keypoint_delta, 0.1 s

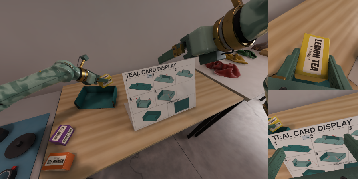R 140 121 286, -29 64 71, 93 0 38, 110. L -191 329 448, 49 63 60, 78 -1 -63, 49. Base. Head 9 43. Camera 476, 0 68 73, 100 0 0

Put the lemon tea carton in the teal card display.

R500500499500499500500499500 L500499499496501503503500498 B475482570 E500500
